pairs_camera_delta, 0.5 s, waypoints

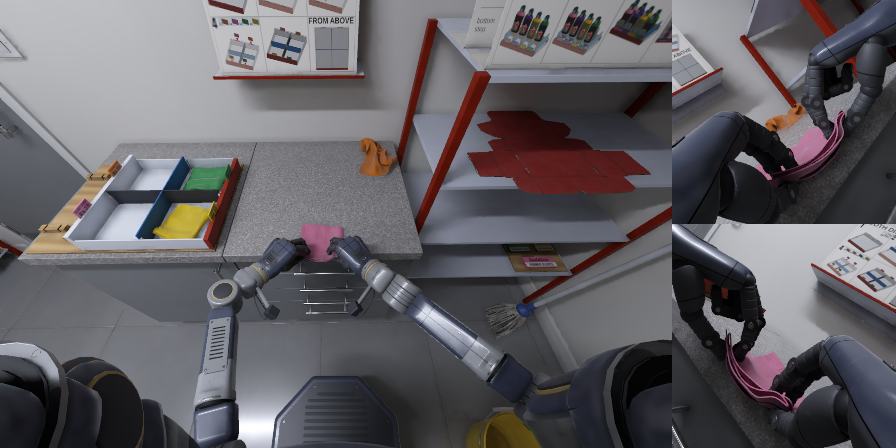R -5 86 721, -41 9 91, -50 -86 -14, 2, tips 15 38 123, 25 55 125, 6 55 124, -10 42 56, -22 41 51. L -96 88 720, 43 4 90, -47 86 19, 2, tips 15 -40 123, 24 -58 125, 6 -57 124, -10 -41 56, -22 -41 51. Base. Head 0 52. Camera 636, 0 -61 -79

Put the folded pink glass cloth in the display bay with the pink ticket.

R: position x=+0 y=-8 z=-10 rotation rx=-1.8 ry=+1.0 rz=-0.8 grip=-2 thumb thumb_x=+2 thumb_y=+16 thumb_z=-6 index index_x=-2 index_y=-9 index_z=-4 middle middle_x=-1 middle_y=-8 middle_z=-3 ring ring_x=+0 ring_y=+1 ring_z=+0 little little_x=+0 little_y=+0 little_z=+0 | L: position x=-1 y=-10 z=-9 rotation rx=-1.7 ry=-1.2 rz=+0.4 grip=-2 thumb thumb_x=+1 thumb_y=-14 thumb_z=-6 index index_x=-1 index_y=+8 index_z=-3 middle middle_x=+0 middle_y=+7 middle_z=-3 ring ring_x=+0 ring_y=-2 ring_z=-1 little little_x=+0 little_y=+0 little_z=+0 | base forward=+1 left=+0 turn_left=+0.0
